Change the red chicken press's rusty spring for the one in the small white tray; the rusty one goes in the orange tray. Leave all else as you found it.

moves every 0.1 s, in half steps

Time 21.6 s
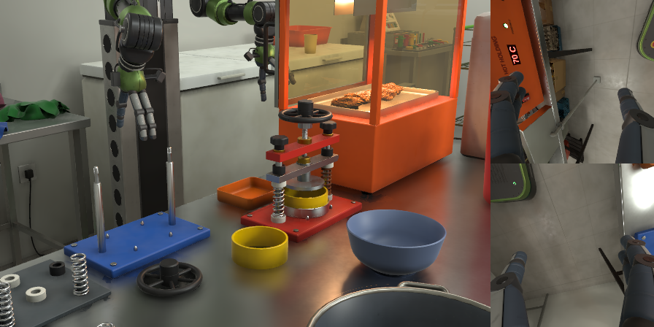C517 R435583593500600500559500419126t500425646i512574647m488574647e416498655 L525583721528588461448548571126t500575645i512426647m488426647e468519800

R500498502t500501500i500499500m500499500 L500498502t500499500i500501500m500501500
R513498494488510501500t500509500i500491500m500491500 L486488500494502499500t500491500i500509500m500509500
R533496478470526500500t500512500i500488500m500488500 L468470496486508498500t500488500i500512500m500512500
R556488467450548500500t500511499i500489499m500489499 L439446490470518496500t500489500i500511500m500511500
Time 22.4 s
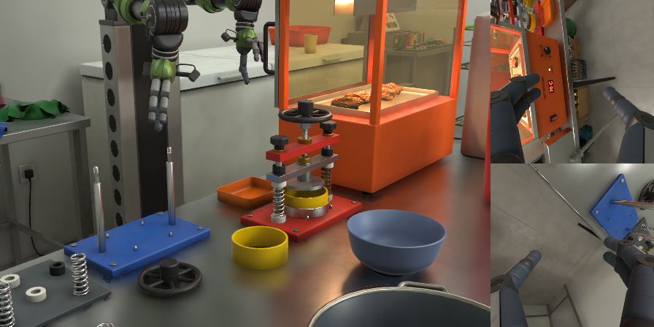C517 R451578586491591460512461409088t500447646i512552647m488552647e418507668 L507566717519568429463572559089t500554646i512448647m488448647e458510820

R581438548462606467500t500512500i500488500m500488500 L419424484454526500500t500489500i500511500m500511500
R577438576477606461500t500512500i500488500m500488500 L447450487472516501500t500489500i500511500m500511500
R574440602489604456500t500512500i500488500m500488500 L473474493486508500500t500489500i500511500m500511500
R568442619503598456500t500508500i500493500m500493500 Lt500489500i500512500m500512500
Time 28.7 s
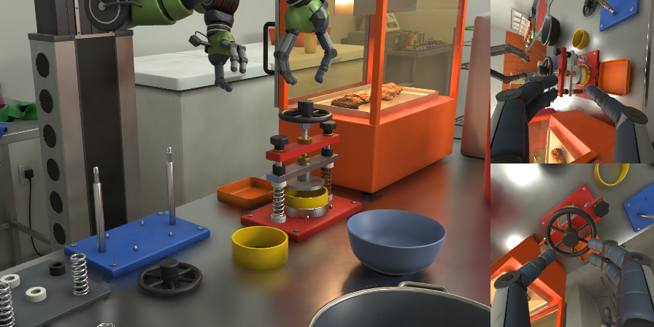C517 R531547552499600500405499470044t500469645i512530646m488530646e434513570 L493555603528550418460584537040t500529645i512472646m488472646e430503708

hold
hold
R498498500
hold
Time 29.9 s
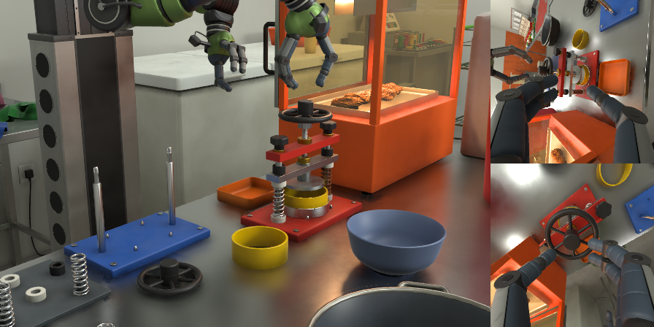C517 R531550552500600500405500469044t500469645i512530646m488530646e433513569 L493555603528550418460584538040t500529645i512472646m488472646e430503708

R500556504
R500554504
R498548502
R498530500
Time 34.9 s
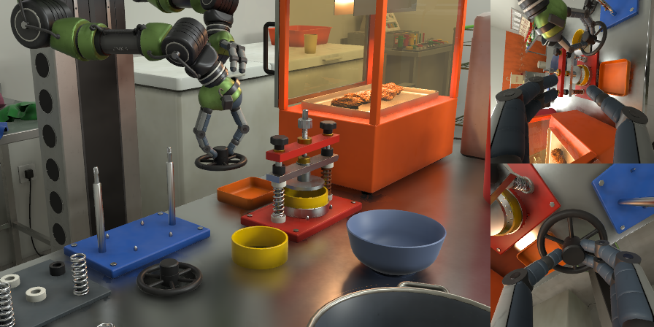C517 R487588554500600500405500469021t500480644i512519646m488518646e391523582 L493555603528550418460584538040t500529645i512472646m488472646e430503708

R467616492
R475606491
R485586492
R493568495
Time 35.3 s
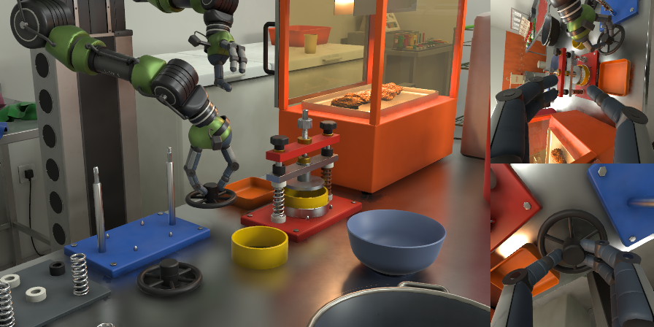C517 R482608552500600500405500469021t500480644i512519646m488518646e392523582 L493555603528550418460584538040t500529645i512472646m488472646e430503708

R496546500
R498532500t500525488i500479491m500477490
Rt500509497i500492498m500492498
Rt500499500i500501500m500501500
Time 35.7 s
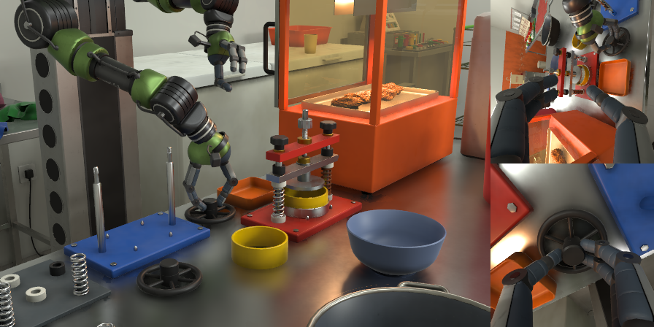C517 R482615552500600500405500469022t500480644i512520646m488519647e394523581 L493555602528550418460584538040t500529645i512472646m488472646e430503708

R500500500t500498500i500502500m500502500
Rt500498500i500503500m500503500
Rt500497500i500504500m500504500
Rt500491500i500508500m500510499
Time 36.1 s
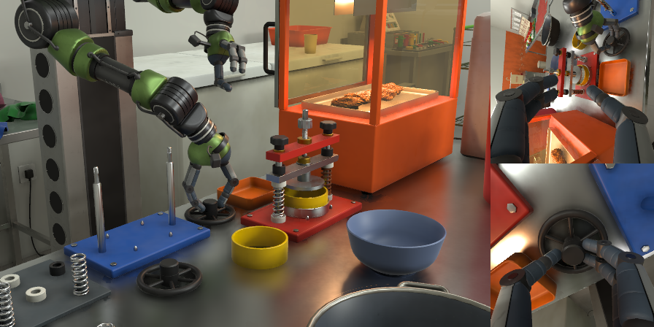C517 R482615552500600500405500469028t500477644i512522646m488521647e394523581 L493555603528550418460584538040t500529645i512472646m488472646e430503708

Rt500492501m500508500
Rt500495501
hold
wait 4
R502502500
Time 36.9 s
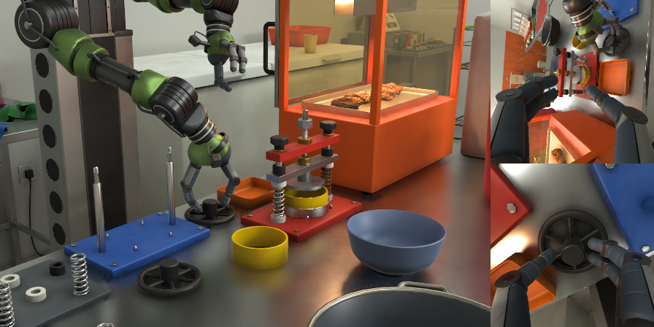C517 R482615552500600500405500469044t500469645i512530646m488530647e394523581 L493555603528550418460584538040t500529645i512472646m488472646e430503708

hold
hold
hold
hold
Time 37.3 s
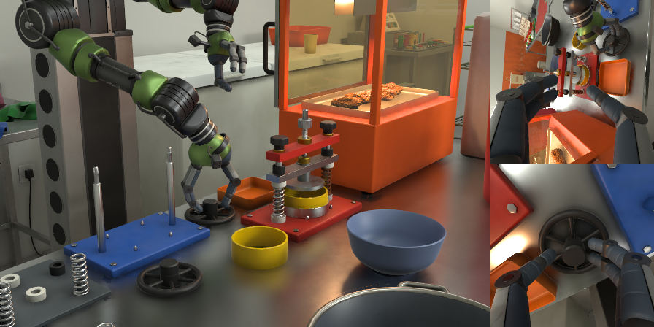C517 R482615552500600500405500469044t500469645i512530646m488530647e395523580 L493555603528550418460584538040t500529645i512472646m488472646e430503708

R500474500t500502500i500499500m500498500 L516502484510522485500
R502444500500502498500t500508498i500495499m500494498 L534506466523546473500
R517408496502506496500t500503499i500498500m500497499 L555508446539574462500
R533384490504512497500t500508498i500493499m500493499 L564508441553588460500
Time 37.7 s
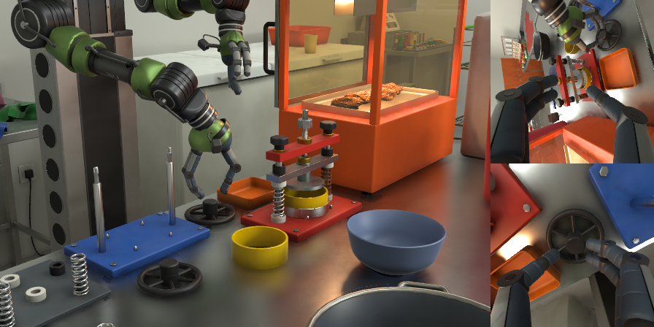C517 R483605552502600501404502471036t500474644i512527646m488526646e392523582 L499557597512559420488581558040t500529645i512472646m488472646e436510700

R556368487504518497500t500497501i500501501m500502501 L570506440563596461500
R568364486504522497500 L571504444569598462500
R580366490504526497500 L573504448571596464500
R586372488504530499500 L570504452569596464500
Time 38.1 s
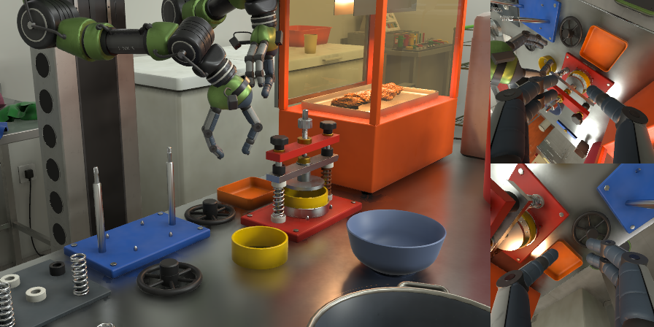C517 R496582549504600503401504484039t500471645i512528647m488527647e396523580 L511559588489586450544549575040t500529645i512472646m488472646e459522675

R593380483502536500500 L570506454567598462500
R596392473502540502500 L572506456563602461500
R588422458500542504500 L574508459557606461500
R573458444497540506500 L576508459551610464500
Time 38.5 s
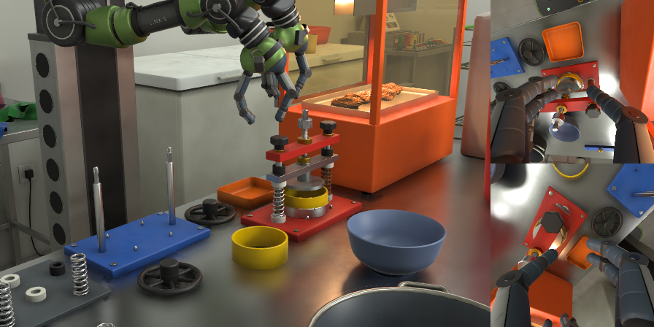C517 R512565544503600503400503508039t500471645i512528647m488528647e410521575 L524560581493599492589510544040t500529645i512472646m488472646e472522654

R547500443495532505500 L578512459540614469500
R528524453493522505500 L578514459529618473500
R510526471496512503500 L576518459514622484500
L572520458502622496500
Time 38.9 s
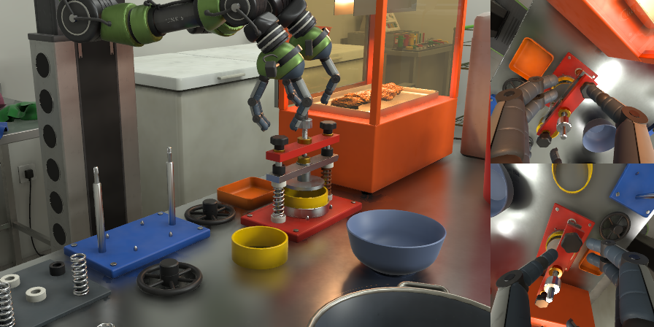C517 R517568536500600500402500521039t500471645i512528647m488528647e419519571 L538563573507599510597495475040t500529645i512472646m488472646e475521648

L559528465491606511500
L544532471484584518500
L524524483484552516500
hold
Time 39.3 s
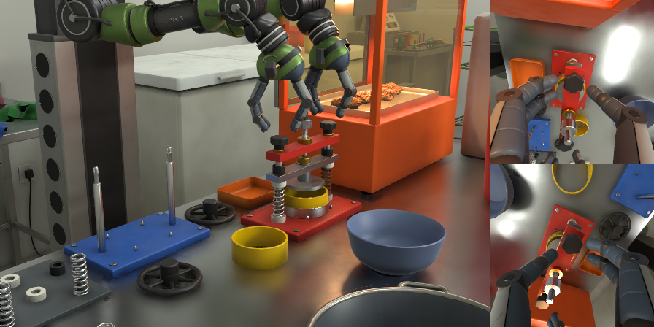C517 R517568536500600500402500521039t500471645i512528647m488528647e419519571 L546568568501600501575500434040t500529645i512472646m488472646e479521648

hold
L496500501
hold
hold
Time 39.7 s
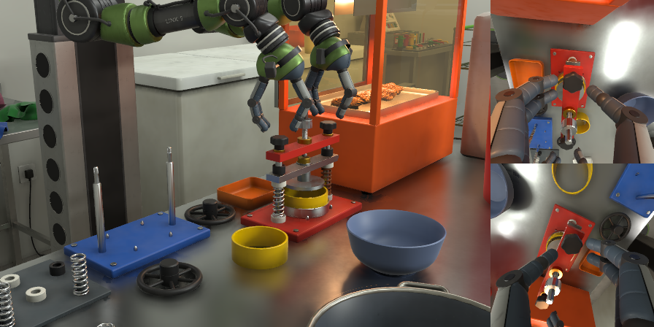C517 R517568536500600500402500521039t500471645i512528647m488528647e419519571 L546568568501600500574499433040t500529645i512472646m488472646e479521648

hold
R500512500 L498512502500500502500
R500524500 L498524502
R500534500 L498534502
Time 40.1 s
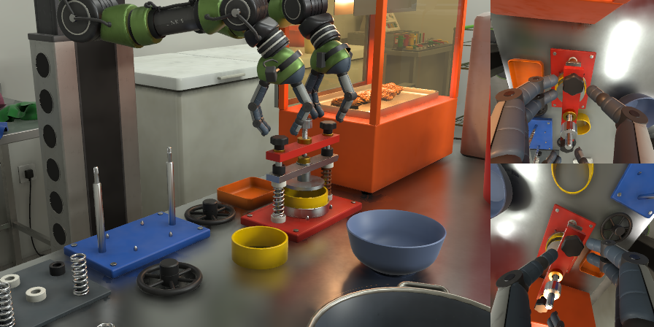C517 R517571536500600500402500521039t500471645i512528647m488528647e419519571 L546571568500600500574500433040t500529645i512472646m488472646e479521648

R498534502 L498534500
R498524502 L498522500
hold
hold
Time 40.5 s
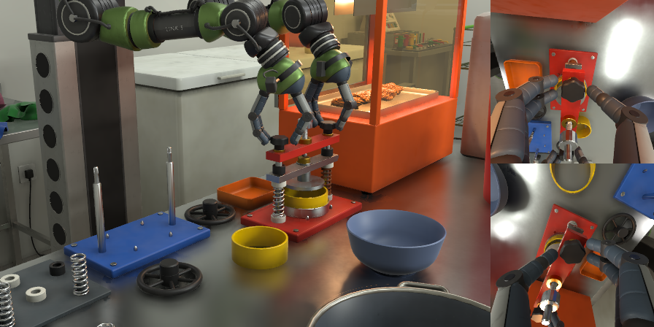C517 R517574536500600500402500521039t500471645i512528647m488528647e419519571 L546574568500600500574500433040t500529645i512472646m488472646e479521648

Rt500504500i500496500m500496500 L498500502t500496500i500504500m500504500
Ri500495500m500495500 Lt500495500i500505500m500505500
Rt500504500i500495500m500495500 Lt500495500
Ri500499500m500499500 Lt500499500i500500501m500500501
Rt500504499i500496499m500497499 Lt500495498i500502499m500502499
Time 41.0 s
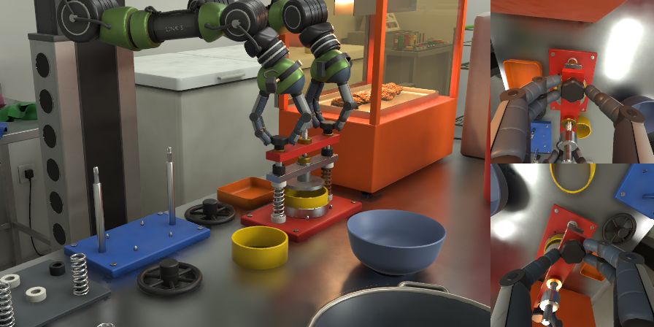C517 R517575536500600500402500521031t500475645i512524647m488523647e419519571 L546574568500600500574500433033t500526646i512476647m488476647e479521648

Rt500510497i500492498m500492498 Lt500490497i500506498m500506498
Rt500516494i500487496m500488496 Lt500484494i500511496m500511496
Rt500515495
Rt500515495i500488496m500489497 Lt500484495i500508498m500511497
hold
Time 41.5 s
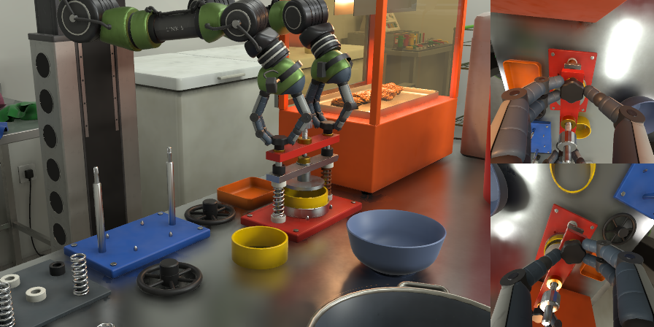C517 R517575536500600500402500521027t500477644i512522646m488521646e419519571 L546575568500600500574500433027t500524645i512481645m488478646e479521648

Rm500489497
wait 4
R496496501
R496494501
hold
hold
R496496503500458500500 L496498503500458500500
R496496503500414500500 L496498503500414500500
R496496503500376500500 L496498503502376500500
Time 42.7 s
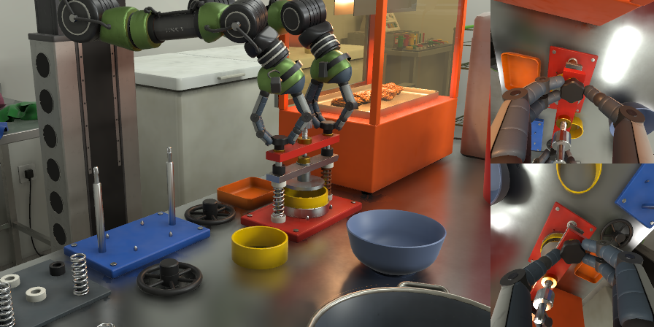C517 R517575536499600500400499501027t500477645i512521646m488521646e420518570 L546575568499600500586501449027t500524645i512481645m488478646e479521647

R496496501500360498500 L498498504502360498500
R496496501502354498500 L498498504502354498500
R498496502502350498500 L498496504500350498500
R498496502502350500500 L498498504500350498500
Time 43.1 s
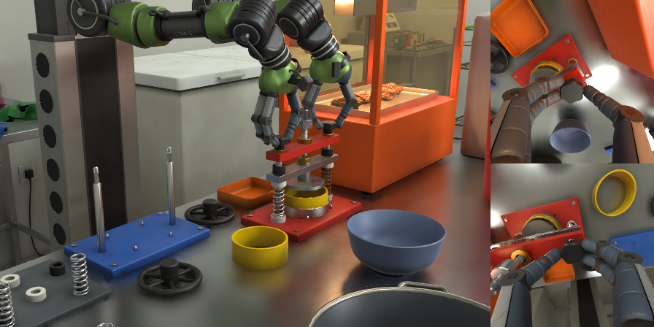C517 R517575536500600499433499426027t500477645i512521646m488521646e428514563 L545575568499600499595501531027t500523645i512481645m488478646e483518637

R498494504502350500500t500514496i500490497m500491497 L500498504502352498500t500487496i500507498m500511497
R498494504502386500500t500506499i500495499m500496499 L500496504502388500500t500494498i500504499m500505499
Rt500499500i500501500m500501500 L500496504502438500500t500501500i500501500m500501500
R498496504502512500500t500498500i500501500m500501500 L500498504502512500500t500502500i500499500m500499500
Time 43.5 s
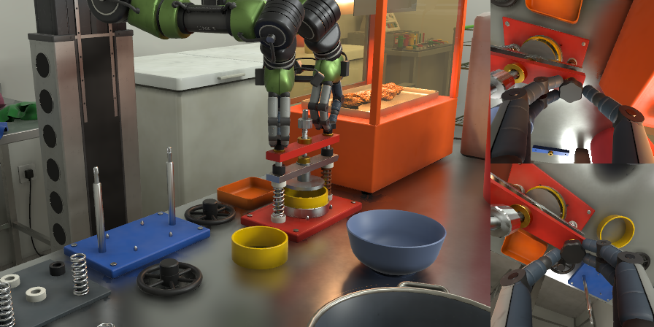C517 R517574536501600499494499400028t500476645i512522647m488522646e439508558 L545575568500600499555501584028t500523645i512479646m488476646e489513627

R498496504500576500500t500497500i500503500m500502500 L500498502500578500500t500504500i500498500m500498500
R498498504500622500500t500497500i500503500m500503500 L500498502500624500500i500498500m500498500
R498498504500642500500 L500498502500642500500
R498498502500648500500t500499500i500503500m500503500 L500498502498648498500
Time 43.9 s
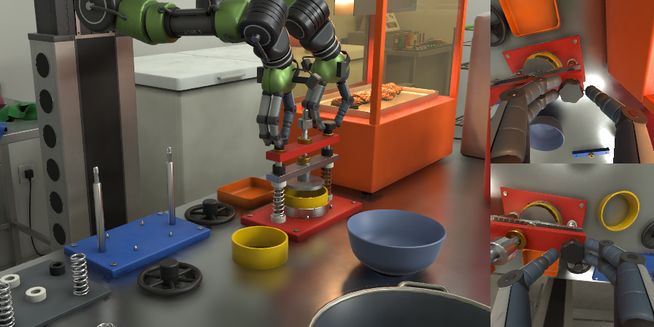C517 R517574536500600499452499412035t500473645i512525647m488524646e430513562 L545575568499600500585501553034t500527645i512477646m488474647e484517635

R500498502500648498500t500501500i500498500m500499500 L500498500498648498500t500500501i500500501m500502500
R500498500500644498500t500504500i500495500m500496500 L500498500498644498500t500497501i500503501m500505500
R500498502498636498500 L500496500496638498500
R502498500498612498500t500501500i500499500m500499500 L500498500496612498500t500499500i500501500m500501500
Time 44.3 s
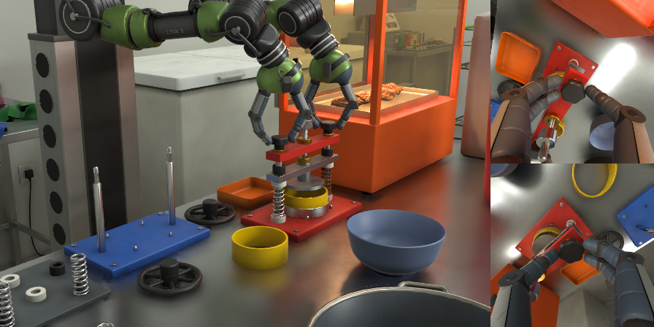C517 R517574536499600500402499480033t500473645i512523647m488523646e421518569 L545574568499600501595501468033t500527646i512477647m488477647e479520646

R500498500499570496500t500505499i500497499m500498499 L500498500496570498500t500494498i500503498m500502499
R498498502500512498500t500510497i500493498m500494498 L498498498498512498500t500488496i500507497m500507498
R496500501500448500500i500493497 L496498500500450500500t500486495i500509497m500509497
R496498501500402500500t500510497i500490497m500492498 L494496499500402502500t500486495i500508498m500511497
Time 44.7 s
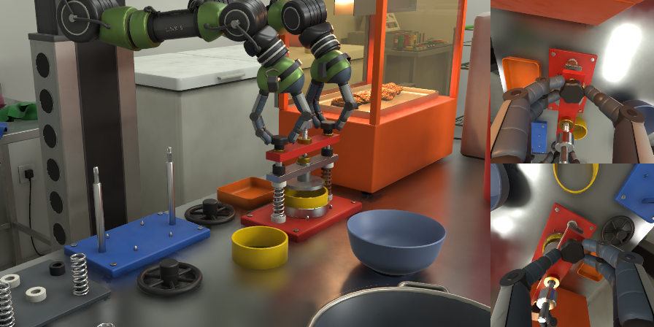C517 R517574536500600500400500510028t500476645i512522646m488521646e419519571 L546575568500600500581500442028t500524645i512482645m488478646e479521648

R496498501500372500500t500511497 L496496501500372500500
R498498502500358498500t500513496i500489497m500492498 L496496500500356498500t500485495i500508497m500512496
R498498502502352500500t500514496i500488497m500491498 L498496500500350498500
R498498502502350500500t500513496i500490497m500492498 L500496500500348498500
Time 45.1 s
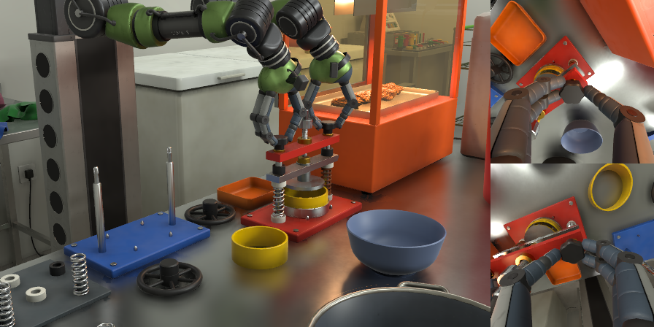C517 R517574536500600499424499436027t500476645i512521646m488520646e426515565 L545575569499600499599502517027t500524644i512482645m488478646e482518639

R498498502502350500500t500510497i500491497m500494498 L500496500502348498500
R498498504502362500500t500507498i500494498m500496499 L502494500502360498500t500490497i500506498m500509497
R498496504502406500500t500502500i500498500m500499500 L502494502504404499500t500497500i500502500m500503500
R498496504502464500500t500499500i500501500m500501500 L504494502502462498500t500501500i500499500m500499500
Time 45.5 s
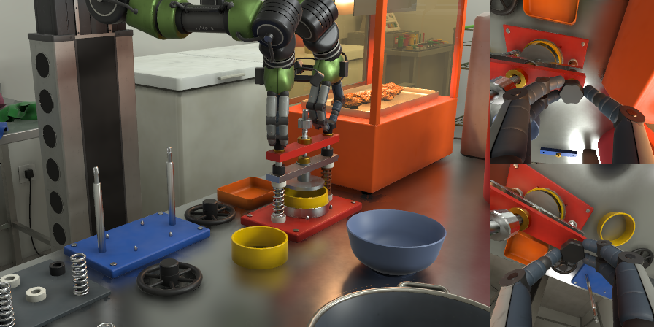C517 R517574536500600499494499400028t500476645i512523646m488521646e439508558 L545575568499600499557502582028t500524644i512481645m488477646e489513628

R500498502502540500500t500498500i500502500m500502500 L504496502502536498500t500503500i500499500m500499500
R500498502500598500500t500497500i500503500m500503500 L504496502500594498500t500504500i500498500m500498500
R498498502500634500500t500497500 L502496502500632498500
R498498504500646500500 L500498504500644498500t500501500
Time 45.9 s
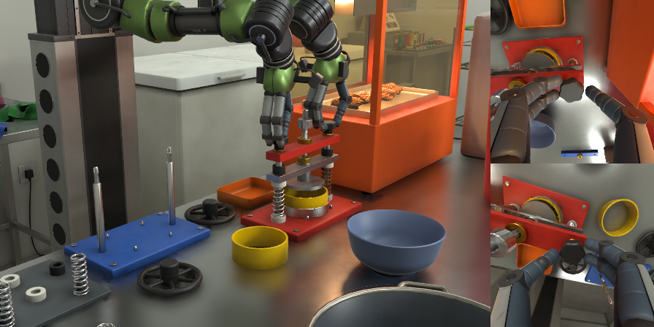C517 R517574536500600499464499407034t500474645i512525647m488524646e432512561 L545574568499600500578501563033t500527645i512478646m488475646e486516633

R498498502500648498500i500502500m500503500 L500498504498648498500t500499500i500500499
R500498502498648498500t500504500i500495500m500497500 L500498502498646498500t500497501i500501501m500504500
R500498500498642498500i500495500 L500498502496640498500t500497501
R502498502498632498500t500499500i500499500m500499500 L500498500496632498500t500501500i500498501m500501500
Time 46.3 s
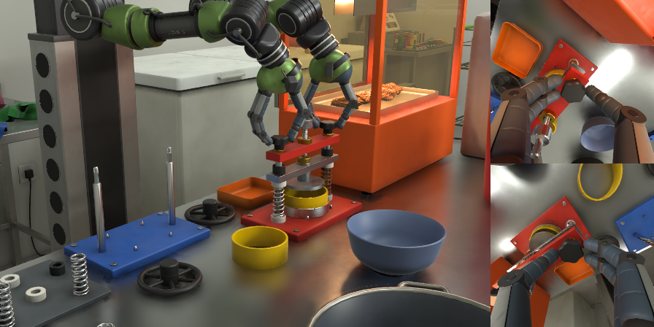C517 R517574536499600500402499478033t500473645i512523647m488523646e421518568 L545574568499600501595502470032t500527646i512478646m488477646e480520644

R502498500499596496500t500502499i500499499m500499499 L500498500496596498500t500496498i500502499m500502499
Rt500508498i500495498m500496499 Lt500489497i500507498m500506498
R498498500500484498500t500516495i500488496m500489497 L498498500500484498500t500484495i500511497m500510497
R496498501500428500500t500513496i500489497m500491498 L496498501502428500500m500510497
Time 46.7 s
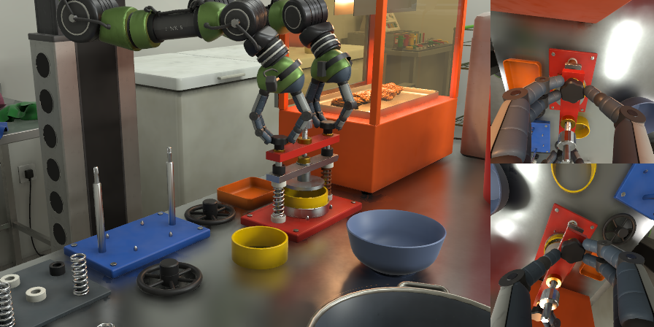C517 R517574536500600500401500517028t500476644i512522646m488521646e419519571 L546574568500600500577500436028t500525645i512481646m488478646e479521648

R496498501500386502500i500489497m500492498 L496498501502386500500t500485495i500509497m500512496
R496498501500364500500t500514496i500488497m500491498 L496498501500364500500
R496498501500354500500 L498498502500354498500
R498498502502350498500m500491497 L498496502500350498500m500512497
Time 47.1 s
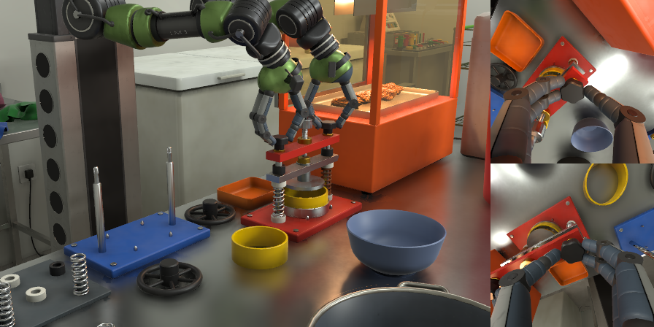C517 R517574536499600499415499447027t500476644i512522646m488520646e425516566 L545574568498600499600502503027t500524644i512482645m488479646e481519641

R498498502502348498500 L500496502502348498500
R498498502504348500500 L500496502502348498500
R498496502504376500500 L502496502504376499500
R500496504504424502500 L501496504504424499500
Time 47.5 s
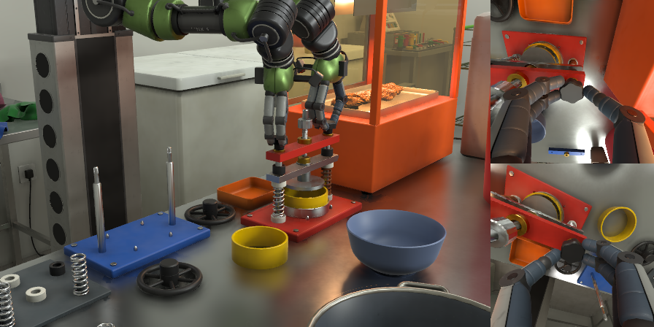C517 R517574536501600499486499401027t500476644i512522646m488520646e437509559 L545574568500600499561501579027t500523644i512481646m488478646e488513629

R500496504502468500500
hold
hold
Rt500509497i500491497m500494498
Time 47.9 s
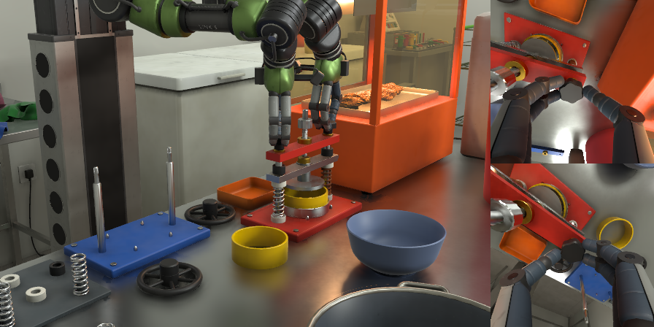C517 R517574536500600500500500400028t500477644i512522646m488521646e439507558 L545574568500600500550500587027t500523644i512481646m488478646e490512627

Rt500508498
Rt500506499i500493498m500495499 Lt500490497i500508498m500511497
Rt500502500i500497500m500498500 Lt500497499i500503499m500504499
R500498502500508500500t500499500i500501500m500501500 L500498504500510500500t500501500i500499500m500499500
R500498502500550500500t500498500i500502500m500502500 L500498502500550500500t500502500i500498500m500498500
R500500502500596500500t500497500i500503500m500503500 L500498502500598500500t500503500i500497500m500497500
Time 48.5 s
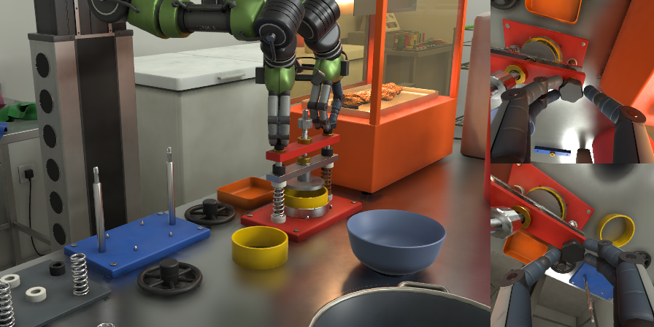C517 R517574536500600500484500401032t500474645i512524647m488523646e439508558 L545574568499600500563501578031t500525644i512478646m488475647e489513627

R498500502500632500500i500503500 L500498502500632500500t500503500
R496498501500644500500 L498498504500644498500
R496498503500648498500i500502500m500503500 L498498502498648498500t500501500i500497500m500498500
R498498502500646498500t500503501i500495500m500497501 L498498502498646498500t500498501i500503501m500504500
